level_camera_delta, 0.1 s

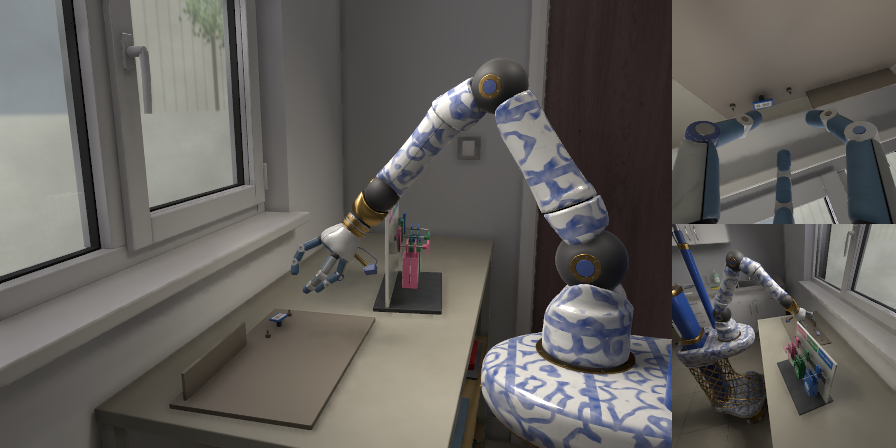R -69 370 1143, -65 76 -1, -63 -54 -56, 57, tips 0 -36 146, 32 18 146, -32 18 146. Base. Camera 1351, 0 21 98, 100 2 0

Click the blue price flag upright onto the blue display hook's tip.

R452526522514507486500i500500500m500500500 B500500500
